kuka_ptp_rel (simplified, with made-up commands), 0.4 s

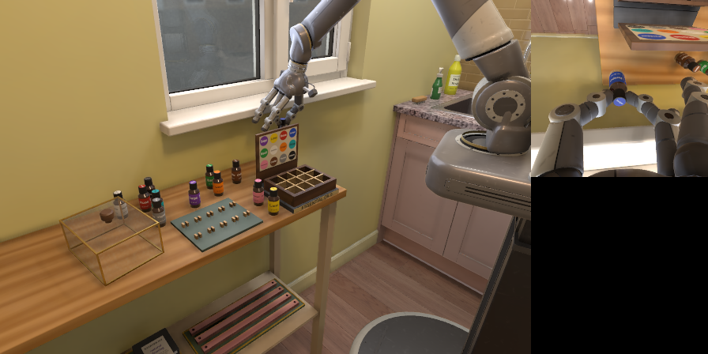R joints -5 29 -16 101 7 43 -104, 672 -63 176, 25 2 -97, 30 95 10, 15, tips 0 -21 175, 30 102 173, 0 17 177, -30 97 175. Torso joints 817. Base. Camera 64 930 543, 51 -73 -45, -83 -56 -1

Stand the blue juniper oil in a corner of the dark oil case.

PTP_REL {A1 1.17, A2 -11.26, A3 -1.45, A4 9.04, A5 -3.85, A6 2.37, A7 -2.10}
GRIP(0.1)
SET_index({index_x 0.0, index_y -5.8, index_z 2.4})
SET_ring({ring_x 0.0, ring_y -1.2, ring_z 0.4})
